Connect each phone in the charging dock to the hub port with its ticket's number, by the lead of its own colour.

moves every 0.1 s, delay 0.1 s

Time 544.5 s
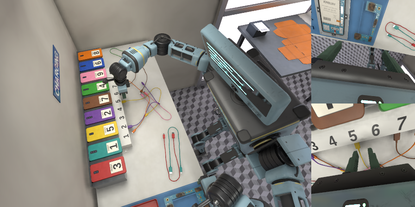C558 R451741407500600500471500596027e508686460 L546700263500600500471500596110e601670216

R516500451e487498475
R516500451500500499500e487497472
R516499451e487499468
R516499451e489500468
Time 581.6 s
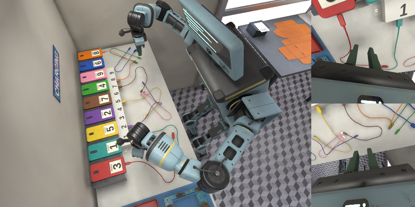C558 R474700458500600500471500596023e507673523 L483730319499600499524501597027e549679279

L539512534500536499500
L539512534500536499500
L539512533500536499500
L539512532500536499500e497503502
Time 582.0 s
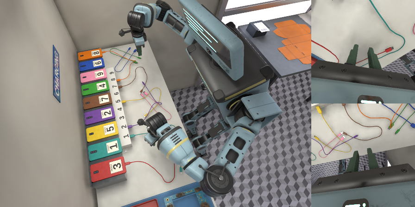C558 R474700458500600500471500596023e507672523 L501735334499600499572501569027e552681277

L539511533501536499500e494501505
L538511532501535499500
L530512525500528499500
L522513518500519499500
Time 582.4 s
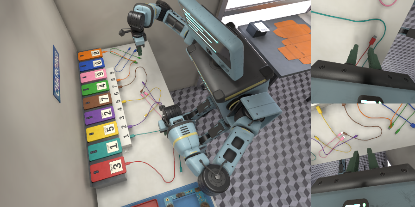C558 R474700458500600500471500596023e507672523 L518740348499600500598501521027e550683278

L511508509500510499500
hold
hold
hold
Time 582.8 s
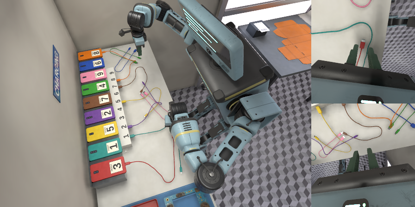C558 R474700458500600500471500596023e507673523 L523743353500600499600500503027e547685280

L499511495500500500497
L499522491
L499528491501499500500
L499528494
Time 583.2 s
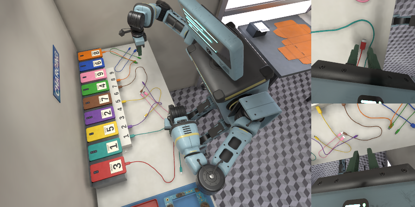C558 R474700458500600500471500596023e507673523 L523750350500600499600500503024e549688279

L500521497
L500512500
L500506500
hold
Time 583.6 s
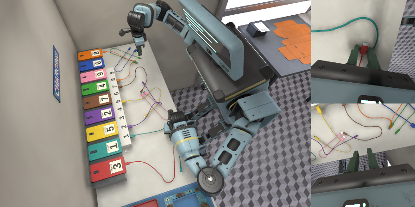C558 R474700458500600500471500596023e507673523 L523758349500600500600500504024e551693278

hold
L500502500500500500476
hold
hold
hold
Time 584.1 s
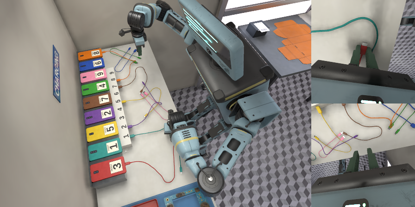C558 R475700458500600500471500596023e507673523 L523758349500600500600500503015e551694278

L498495500
L498482500499499500500e498487500
L491470502499492500500e494480503
L480465507500481501500e488480509
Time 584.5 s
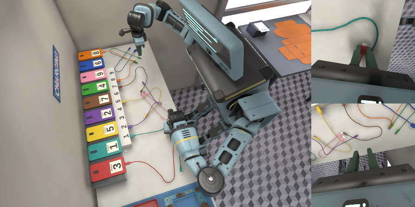C558 R474700458500600500471500596023e507672523 L523754349500600500600500504015e550691278

L470468510500472500500e483483514
L462475512500466500500e479487519
L458481513500462501500e478489522
L458483514500461501500
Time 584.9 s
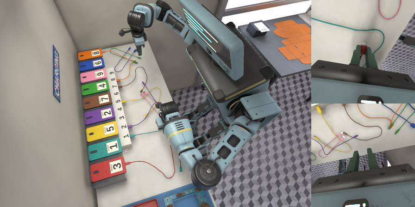C558 R474700458500600500471500596023e507672523 L511741353500600500591500542015e543684284

L458484516500461501500
L458488520500461501500
L458493524500461502500
L459498528500462502500e477495539
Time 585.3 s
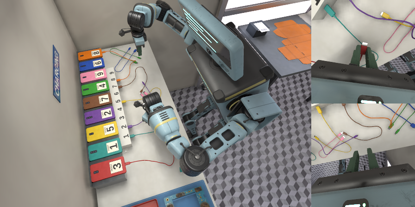C558 R474700458500600500471500596023e507673523 L492734361501600500551500586015e533680296

L459503530500463501500e478496543
L459507531500463501500
L462517526500468502500
L467530518500477502500
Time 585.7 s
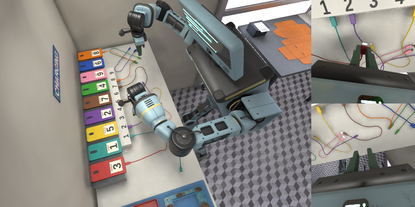C558 R474700458500600500471500596023e507673523 L474735374501600500495500600015e523680315

L474536509500486501500
L482533502500494501500
L490523498
L496511498
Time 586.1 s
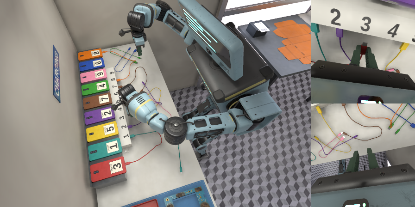C558 R474700458500600500471500596023e507673523 L463748379501600500471501596015e520688328

hold
hold
L499501496
L497501492
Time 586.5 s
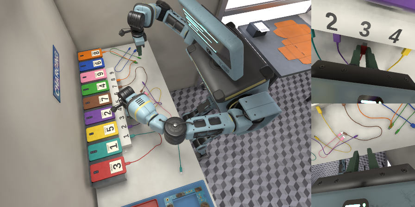C558 R474700458500600500471500596023e507673523 L462751378500600500471500596015e520689328

L494501493
L493500496
L491500498500500501500
L488500497499500502500
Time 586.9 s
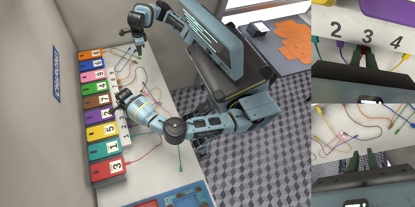C558 R474700458500600500471500596023e507673523 L459751376500600500471500596015e520690328

L486499496499500503500
L485500496499500504500
L487500496
L488500496
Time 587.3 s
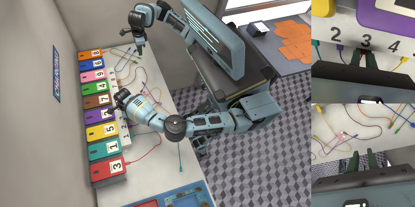C558 R475700458500600500471500596023e507673523 L457751375500600499471501596015e519690332

L494499498500500502500e501495496
L500499500501500501500e501495493
L501499500
hold
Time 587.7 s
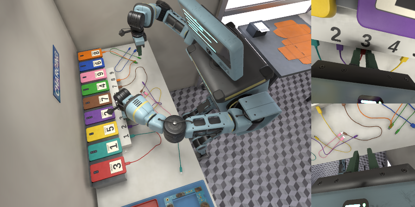C558 R474700458500600500471500596023e507673523 L457751375500600500471500596015e519689330

L501499500500500500500
hold
L501499500500500500512
hold
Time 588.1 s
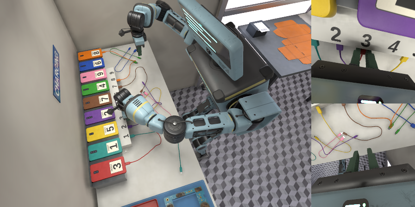C558 R474700458500600500471500596023e507673523 L457751375500600500471500596015e519689330

hold
L500500501
L500498501
L500488500
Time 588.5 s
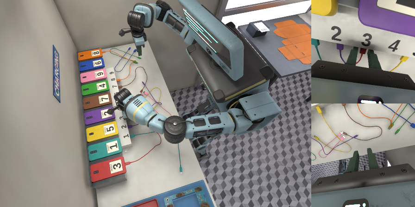C558 R474700458500600500471500596023e507673523 L458751375500600500471500596027e519689330

L501475500
L503462500
L506456497500498500500
L516464486500493500500e506476477
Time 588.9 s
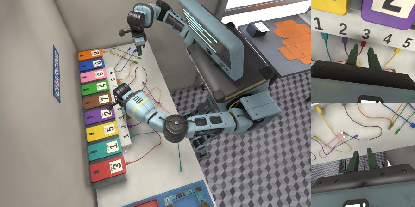C558 R474700458500600500471500596023e507673523 L458738375500600500471500596027e520684329

L526478475500487499500
L532493467500484499500
L535504464500483500500
L536507463501482500500
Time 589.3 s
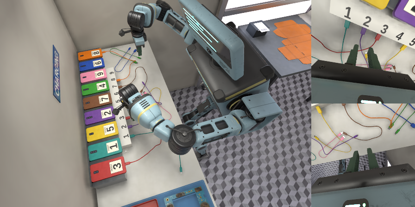C558 R474700458500600500471500596023e507672523 L470730364500600499453500588027e524677314

L536507463501482499500
L537508463501481499500e529501457
L536508464500482499500
L536507463500482499500
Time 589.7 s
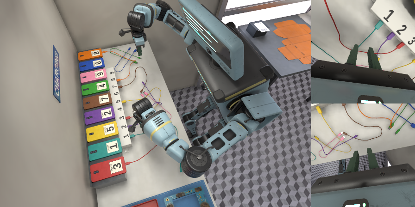C558 R474700458500600500471500596023e507672523 L486733347499600500430500571027e536678293

L536507463500482500500
L535507464501482500500
L535507464501482499500
L535507464500482499500e542503473
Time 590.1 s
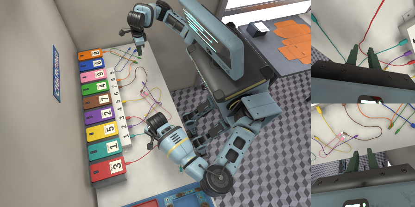C558 R474700458500600500471500596023e507672523 L501736331499600500413499550027e552680277

L535507464500482500500e545501476
L535506464500482500500e547503479
L535506464500482499500e549504482
L535507464500483499500
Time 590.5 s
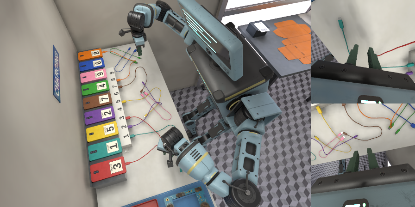C558 R474700458500600500471500596023e507673523 L517739315500600500403500524027e572682265

L533507466500483500500
L527509473500486500500
L518509481500490500500
L509507490
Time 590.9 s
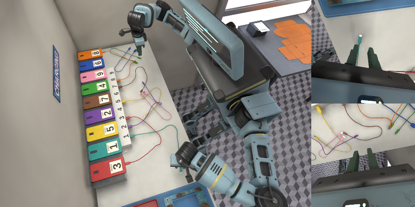C558 R475700458500600500471500596023e507672523 L530742301500600500400500501027e594684260

hold
L500500500
hold
L500501501500500500496
L500511504
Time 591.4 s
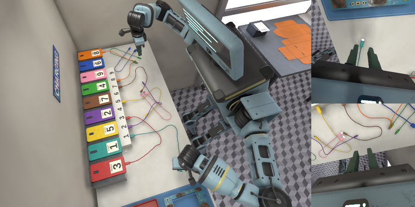C558 R474700458500600500471500596023e507672523 L531743299500600499400500498027e597685260

L501521508
L501527508
L501529505500499500500
L501522502
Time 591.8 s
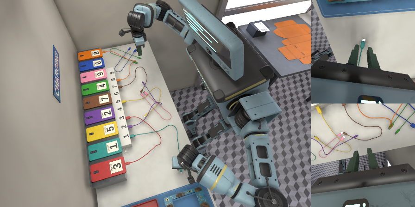C558 R474700458500600500471500596023e507672523 L532751302500600499400500498023e596687260

L500513501
L500505500
L500501500
hold
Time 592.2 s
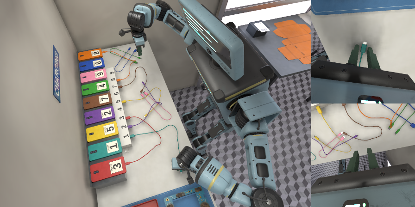C558 R474700458500600500471500596023e507672523 L532758302500600499400500497023e595690260

hold
L500501500501500500477
hold
hold
hold
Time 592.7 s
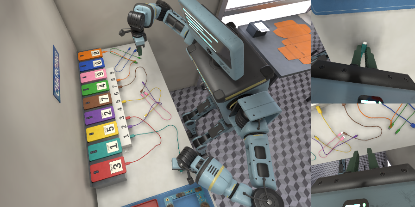C558 R475700458500600500471500596023e507672523 L532758303500600500400500497011e595690260

L499494500
L499482500e500491500
L494469503499504500500
L485461508499510500500
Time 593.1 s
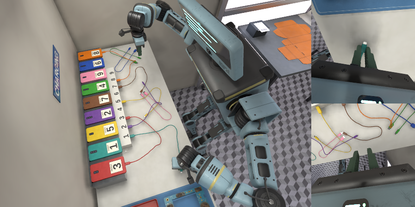C558 R474700458500600500471500596023e507673523 L532752303500600500400500498011e595688260

L475462514500517500500
L467467518500522499500
L462472520499524499500
L460476522499525500500
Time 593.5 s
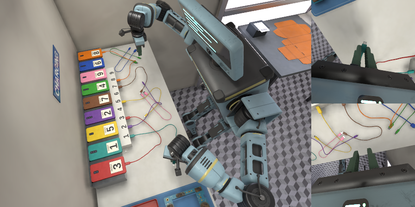C558 R474700458500600500471500596023e507673523 L520736310501600500403501526011e583683262

L458481523500527501500e454488519
L457489524500528500500e456489521
L455493525500529500500e455495525
L455496525500529500500e458497527
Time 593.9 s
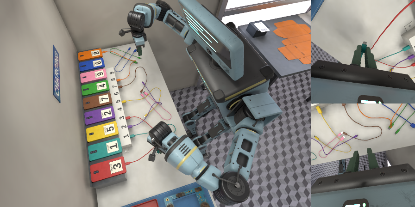C558 R474700458500600500471500596023e507672523 L501729320501600500422501563011e562678270

L455496525499529501500e460496530
L455495525499529501500
L454500520500526500500
L454509512500520500500
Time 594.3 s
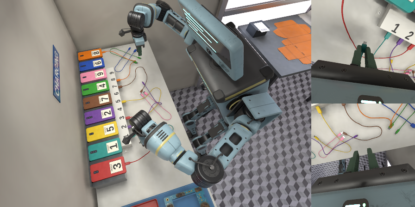C558 R474700458500600500471500596023e507673523 L481728332501600500457500590011e544677284

L458513502499512501500
L465512495499505501500
L477508493
L490504495
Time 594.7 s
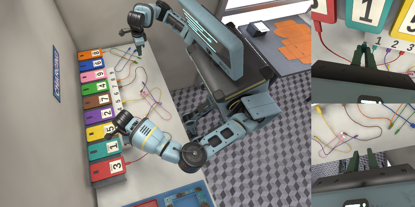C558 R474700458500600500471500596023e507673523 L464733333501600500471501596011e533680297

hold
hold
hold
L499501495
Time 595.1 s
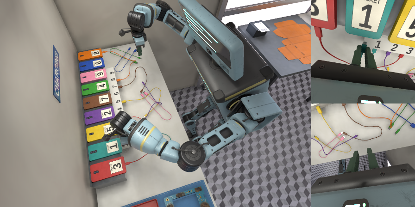C558 R474700458500600500471500596023e507673523 L463733332500600499471501596011e532680298

L497502491
L495501492
L493500496
L491500498500500501500
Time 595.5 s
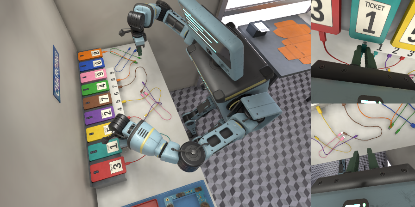C558 R474700458500600500471500596023e507673523 L461734329500600500471500596011e532681298

L490500497499500502500
L489500497499500503500
L488500496
L491500497
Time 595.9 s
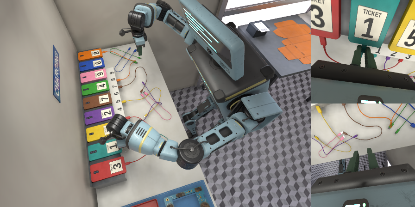C558 R475700458500600500471500596023e507673523 L459734328500600499471501596011e530681301

L492500497
L496500498500500502500e502495497
L500500500500500501500
L501500500
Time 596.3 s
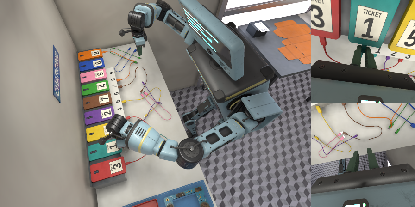C558 R475700458500600500471500596023e507673523 L459734328500600500471500596011e530680301

hold
hold
hold
L501500500500500499512
hold
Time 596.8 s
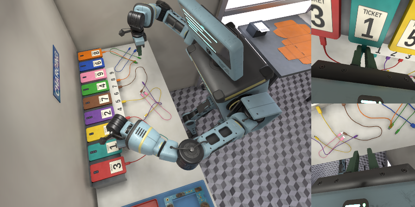C558 R474700458500600500472500596023e507673523 L459734328499600499471500596011e531680300

hold
L500500500
R500502500500502500500 L500498500
R500509498500509500500 L503487500
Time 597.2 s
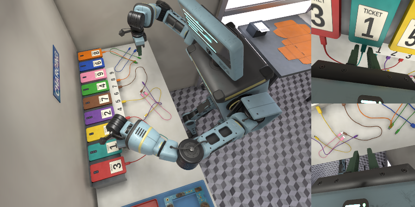C558 R474700458500600500472500596023e507673523 L459734328500600499471501596023e531680300

R501517495500519500500 L508476499
R502525493500528500500 L518468495
R502532491500535499500 L529465490
R502535490499538499500 L536467486
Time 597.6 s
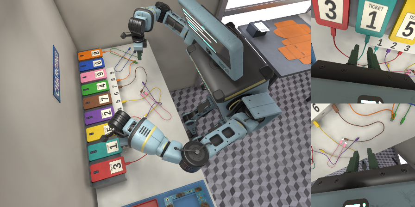C558 R475709456500600500505500600023e507675523 L465722327500600499471501596023e533676297

R502534490499538500500e499507500 L539471484e529485470
R502534491500538500500e498506499 L542476483e532487469
R502534491500538500500e497507498 L545482482
R501538491500536500500 L546487482
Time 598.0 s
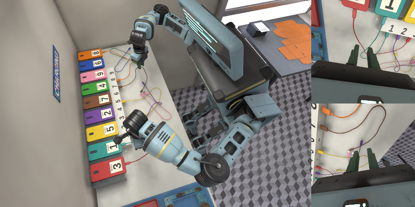C558 R476724452500600500559500581023e506678523 L483710320499600499471501596023e546670284

R501540492500532499500 L548491482501500499500
R501537495499521499500 L548492481
R500529498499509500500 L548492481
R500516500 L548492481
